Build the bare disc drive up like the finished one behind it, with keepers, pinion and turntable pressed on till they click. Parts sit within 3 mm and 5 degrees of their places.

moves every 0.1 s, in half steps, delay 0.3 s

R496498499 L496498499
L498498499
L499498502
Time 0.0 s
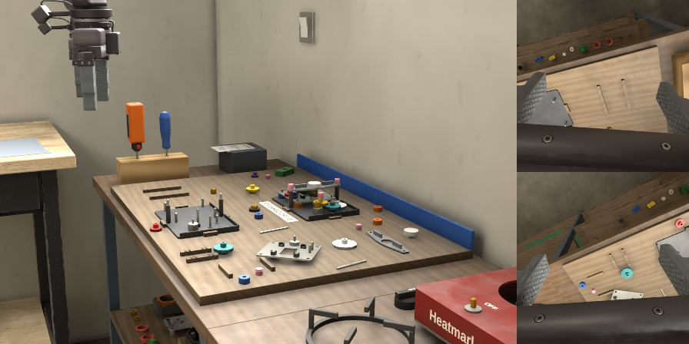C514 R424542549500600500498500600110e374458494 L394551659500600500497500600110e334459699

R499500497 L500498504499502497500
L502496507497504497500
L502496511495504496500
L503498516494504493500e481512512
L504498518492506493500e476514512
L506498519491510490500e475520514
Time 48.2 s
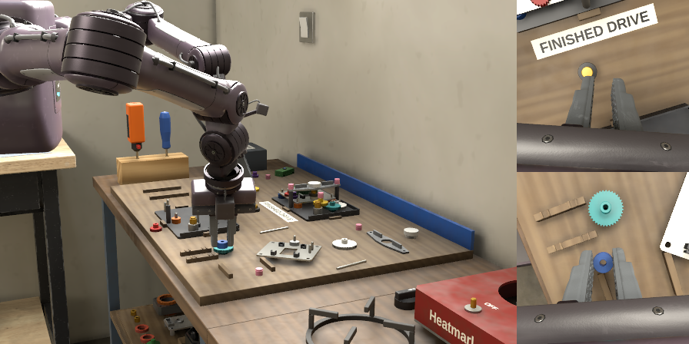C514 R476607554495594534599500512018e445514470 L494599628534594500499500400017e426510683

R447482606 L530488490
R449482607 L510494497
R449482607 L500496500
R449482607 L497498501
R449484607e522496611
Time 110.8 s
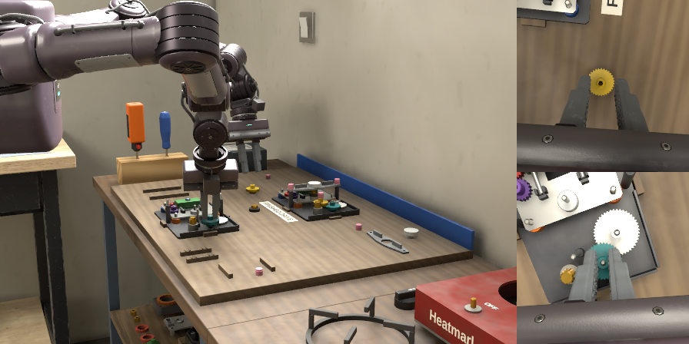C514 R469610601496594534599500512011e467512510 L492603673513594468408500462024e411508696

R499500497500500500507 L502528494
L501536496
L499534497500500500476
L497524497
R497496497 L499514497
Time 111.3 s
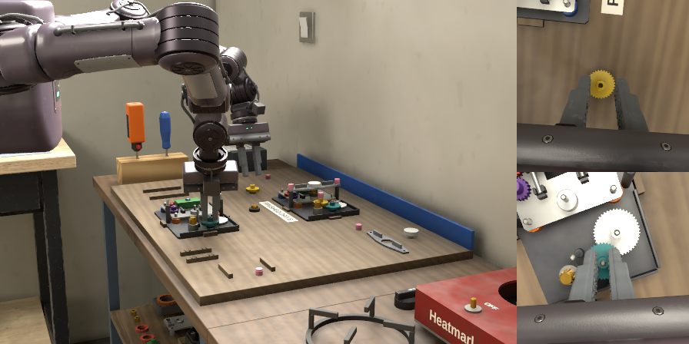C514 R469610601496594534599500512020e467512510 L492607672513594468408500462024e413510695

hold
hold
hold
hold
hold
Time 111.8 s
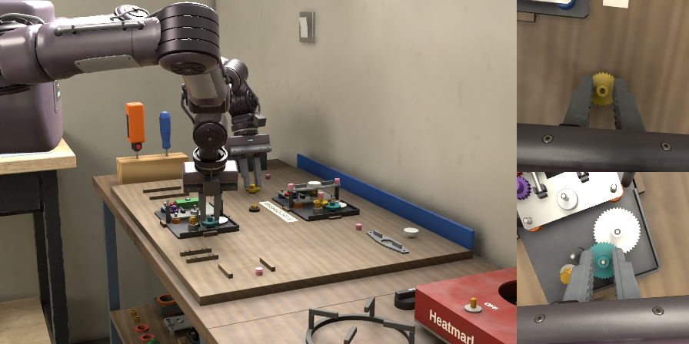C514 R469610601496594534599500512018e467511510 L492613672513594468407500462013e414512694

hold
R500482494500502500500 L496476494
R504468482500504500500 L492456486500502500500
R517474449498508499500 L481452459500504500500
R530490415498516499500 L468458426500506500500
R541498391497524501500e470494416 L459466399502508501500
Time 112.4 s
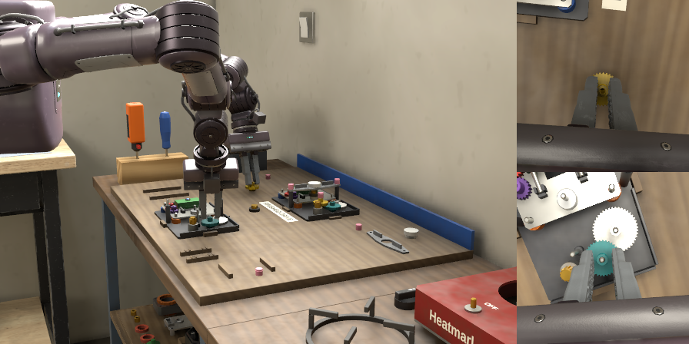C514 R470607599496594534599500511018e466510508 L492608671513594468407500462010e412510695

R547500381496528500507e464494420 L454474384502512501500
R548500379494532500500e460498425 L452480384500514500500
R547502381494534500500e455504425 L449482385497514501500
R547502381493532502500e454504434 L449482385497514501500
R546500385495530502500e455506443 L452482384500514500500
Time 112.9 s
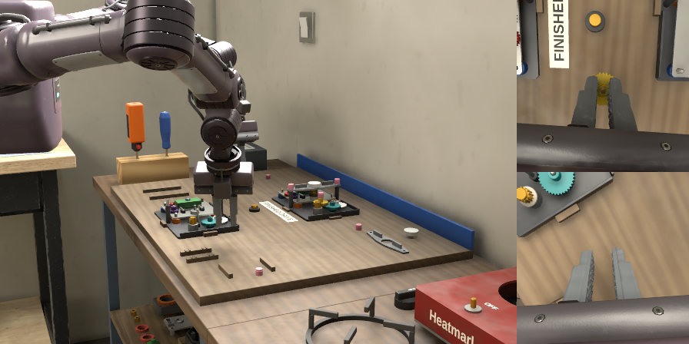C514 R482606570504595530599500487018e456508485 L481600644510594468404500471010e410506696

R539500397496524500500e461506455 L452480384500514500500
R534500416496518499500e470512467 L451482385498512499500
R521500444497510501500e481518478 L456488402498510499500
R511498470497504501500 L465496423500506500500
R504498489498502499500 L477510453500504500500
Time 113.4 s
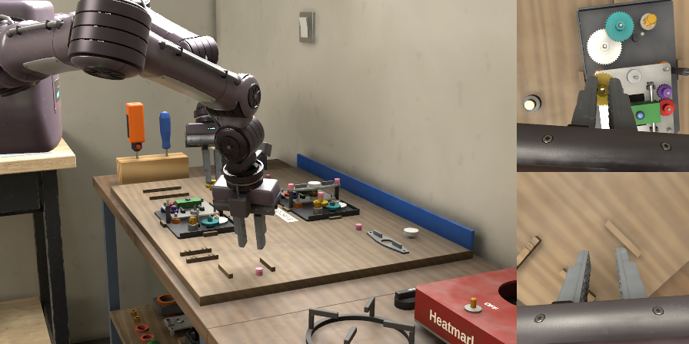C514 R493606541510596525593500463025e444510469 L468595612506594466401500484010e418504689

L488524481
L495520496
L497512501
L497506501
L499504502
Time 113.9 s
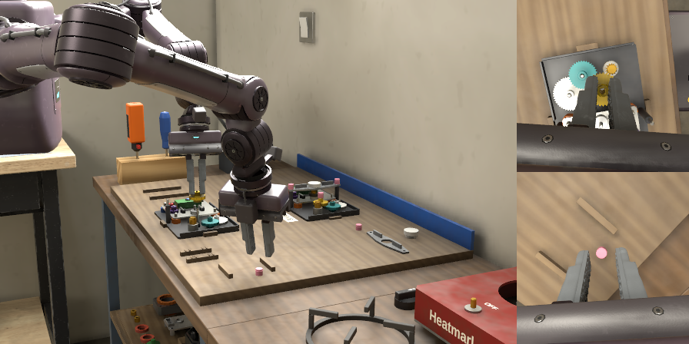C514 R495606537510597524592500461025e442512468 L462598600504594466401500487010e424505684

hold
hold
R497498501 L497498501
hold
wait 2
L497500503
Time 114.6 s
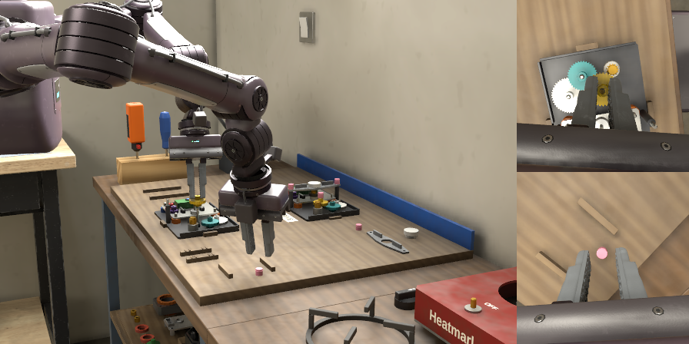C514 R495606537510597524592500461025e442512468 L463599600504594466401500487010e424506684

R497498503 L498500506
hold
R497496503 L497498503
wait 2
L497500501
L497502501
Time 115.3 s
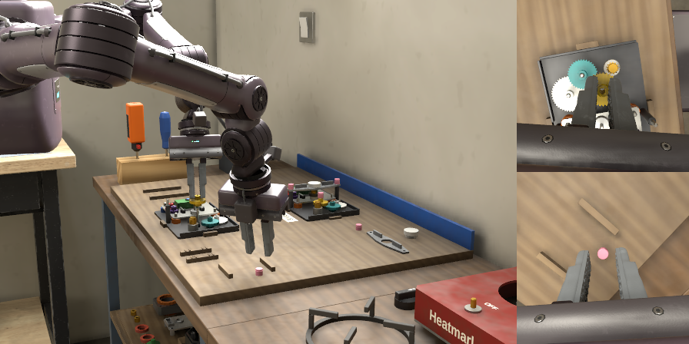C514 R495606537510597524592500461025e442511468 L462599601504594466401500487010e424506684

L497506501
L497508501
L497510501
L497510501
L497508501
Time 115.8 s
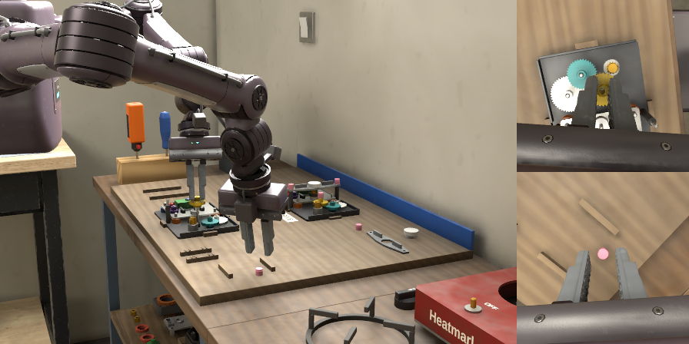C514 R495606537510597524592500461025e442511468 L462600601504594466401500487010e424507684

L497508501
L497510501
L497510501
L497508501
L496508500
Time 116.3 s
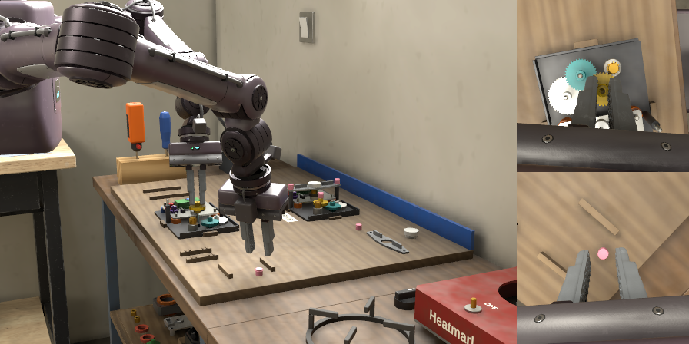C514 R495606537510597524592500461025e442511468 L462603601504594466401500487010e425508684

L496510500
L497510501
L497510501
L497508501
L497508501
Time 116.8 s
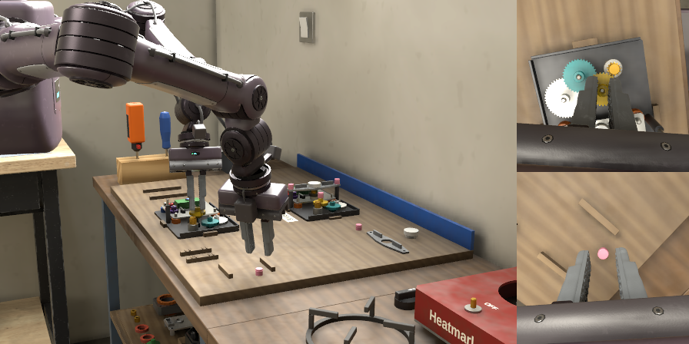C514 R495606537510597524592500461025e442511468 L462606600505594466401500487010e425510683

L497508501
L497506501
L497504501
hold
hold
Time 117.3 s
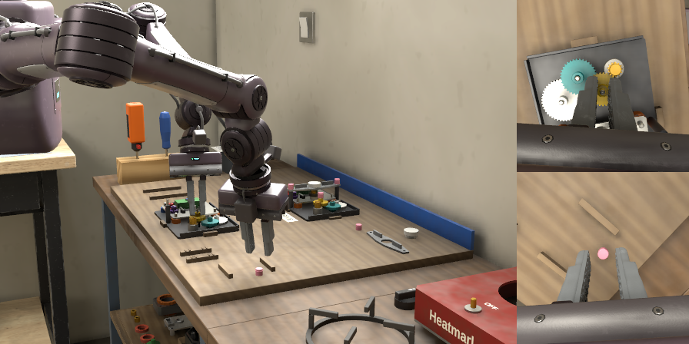C514 R495606537510597524592500461025e442511468 L462609600505594466401500487010e426511683

R497514501 L497498501500500500510
R497528503 L497498501500500500508
R497534503
R497534503500500500475
R497526501
R497514501
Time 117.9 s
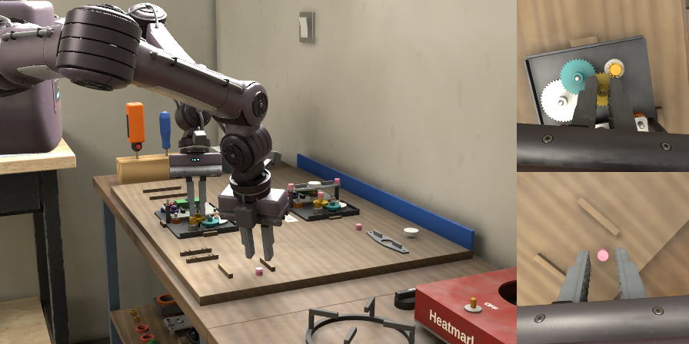C514 R495610537510597524592500461025e443513469 L462609600504594466401500487020e426511683

R497506501 L497496501
hold
hold
L499500502
hold
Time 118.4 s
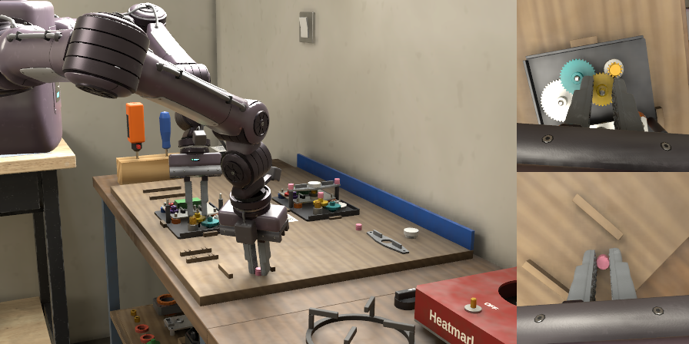C514 R495615537510597524592500461012e444515469 L462609600504594466401500487018e426511683

hold
R497484503 L497482507500496500500
R493468512 L497466518500488500500
R479464539 L496466545504466501500
R465472566 L494474573506446502512
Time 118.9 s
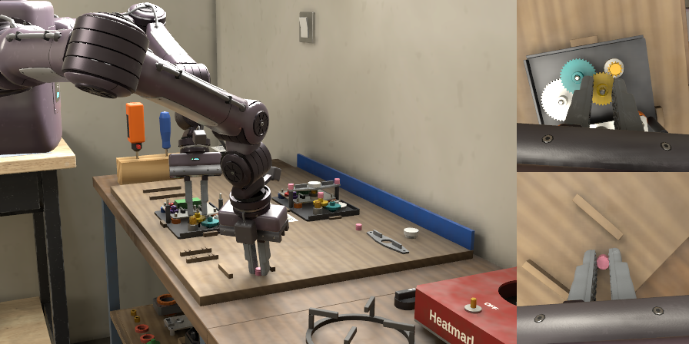C514 R495615537510597524592500461012e444514469 L462607601505594467401500486018e425511684

R456478588 L493480581506434502500
R449480601e546486554 L494484579507428505500
R446482604e549482563 L496486573506426507500
R449482602 L495486571506426507500
R447482602 L493484570506428507500
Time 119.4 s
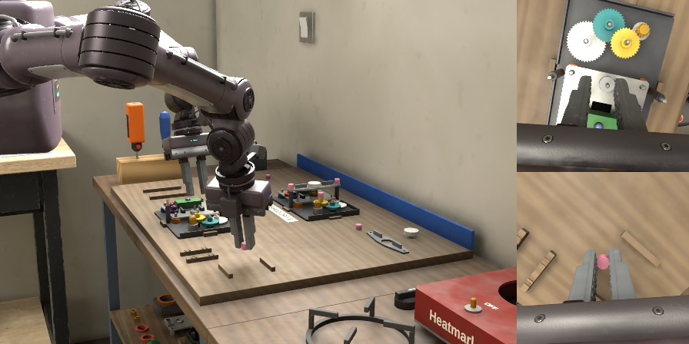C514 R487608553510597524592500461012e448512474 L461601617516595475417500445029e415509693

R447480602 L493484570505428508500e481492510
R447480602 L490484571503426510500e483488506
R450480599 L490484573503428510500
R454484587 L488486570502438507500
R462486571 L491484563500450504500
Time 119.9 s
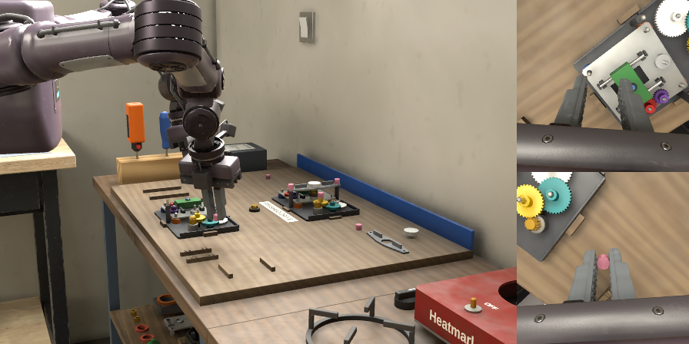C514 R471602585510597524592500461012e463509500 L460596639520598495480499402030e405507699

R475494544 L493488547500466504500
R486504520 L493492529501480503500
R496508505 L496494511
R499508497
R499506497 L499498497500500500500
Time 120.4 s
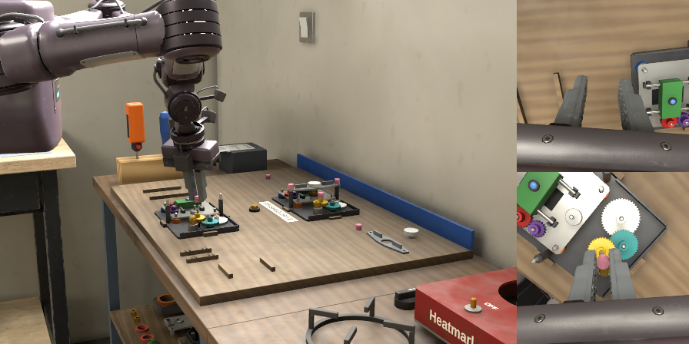C514 R463600602510597524592500461012e467509517 L458593655515599503522499402030e398507703

hold
R498502499
hold
hold
hold
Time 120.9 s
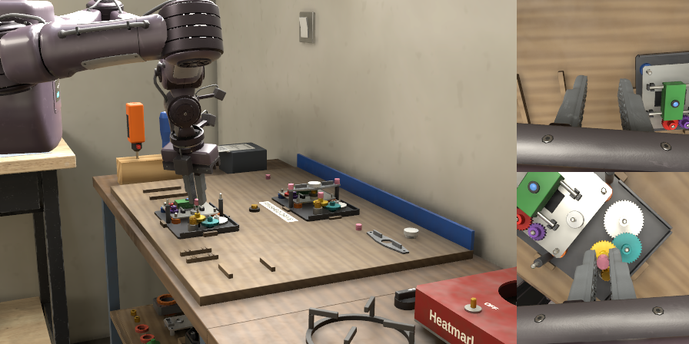C514 R463602603510597524592500461012e467510517 L458593655515599503523499403030e397507703

hold
L499498497
R498498495 L500498494
R498498493
hold
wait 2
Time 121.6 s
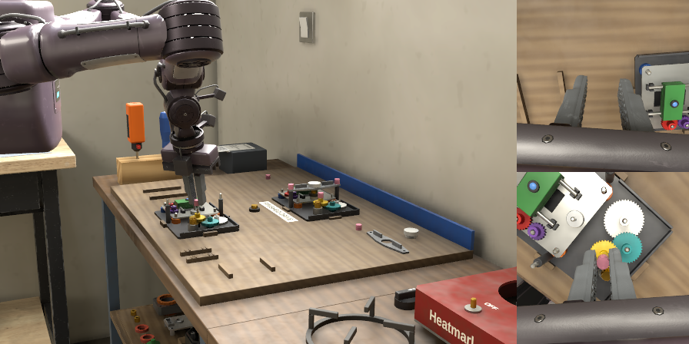C514 R463602602510597524592500461012e467510517 L458593654515599503523499403030e397507703

R498500499
R498502499
R498506499
R499506497
R499506497
R499504497
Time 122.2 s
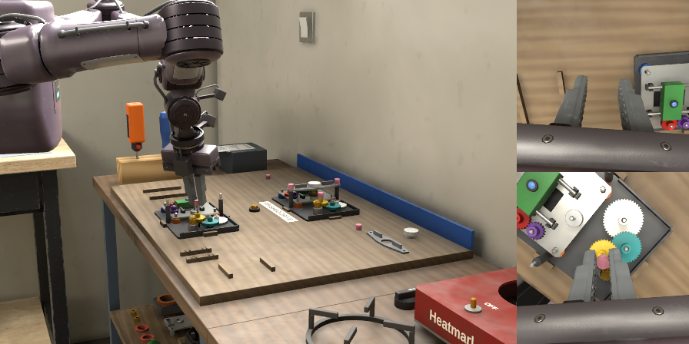C514 R463603602510597524592500461012e467510517 L458593654515599503523499403030e398507703

R499504497
R499506497
R499508497
R499508497
R499506497e500500504
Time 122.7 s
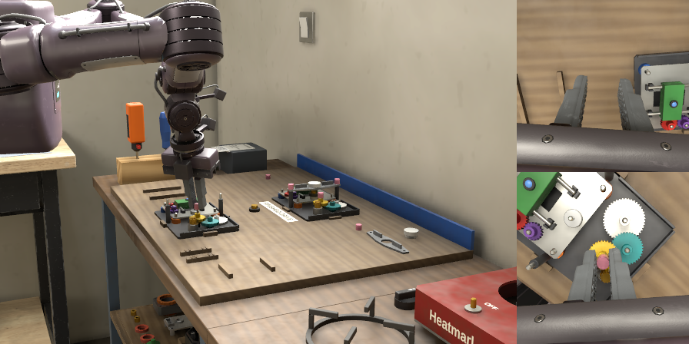C514 R463604602510597524592500461012e468511517 L458593654515599503523499403030e398507703

Re500496506
hold
hold
hold
R499510497
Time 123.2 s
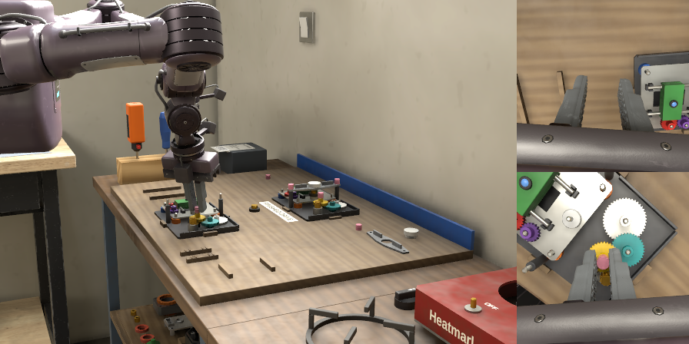C514 R463606602510597524592500461012e468511518 L458593654515599503523499403030e398507703

R499518497
R498522495
R500526496
R498528495
R498528495
R498528495
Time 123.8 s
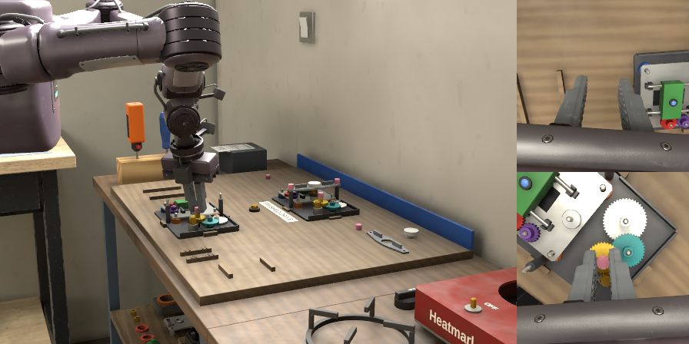C514 R463606602511596525592500461012e468512518 L458593654515599503523499403030e398507702

R498524495
R498510495
R498496495
R499494497
hold
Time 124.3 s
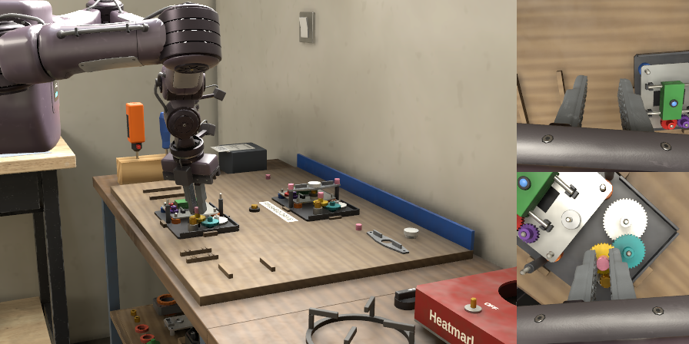C514 R463607602511596525592500461012e468512518 L458593654515599503523499403030e398507702

R497494497
R497494497
R499494497500500500510
R499496497500500500508
hold
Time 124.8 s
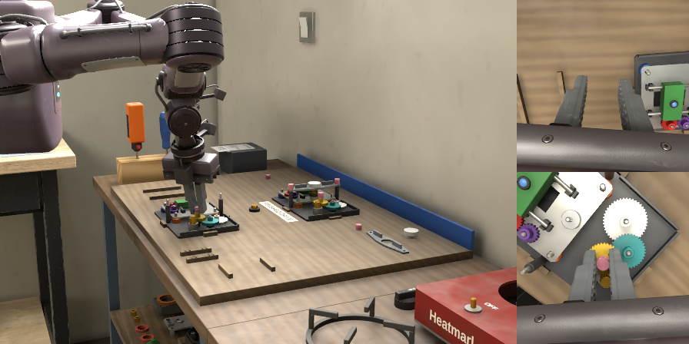C514 R463607602510597524592500461012e468512518 L458593654515599503523499403030e398507703

hold
hold
hold
hold
R499486497 L505498487500502500500
R500466496 L515498467500504500500
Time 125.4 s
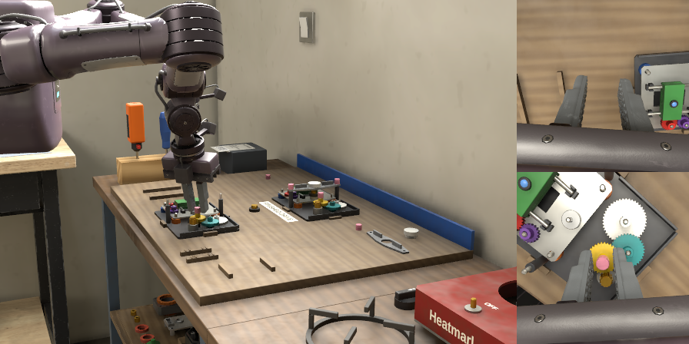C514 R463606602510597524592500461020e468511518 L458593654515599503523499403030e398507703

R511450476500504500500 L530498438501508498500
R526442448500512500500 L543498409502516494500e584482446
R543456420503520499500 L554496390502522494500
R555478399503528499500 L558494385501526492500
R562494393503534499500e466500404 L556496384501528492500
